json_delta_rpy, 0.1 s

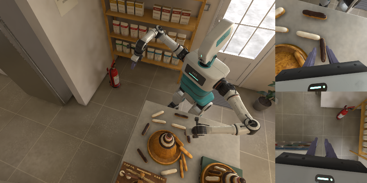R 503 -364 314, 13 -22 -97, -87 -50 0, 32. L 405 297 49, -14 -23 -96, -87 50 0, 42. Base. Camera 989 447 1276, -31 -48 -82, -83 55 -1

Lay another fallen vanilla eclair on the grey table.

{"left": {"position": {"x": -0.2, "y": 0.2, "z": 6.4}}}
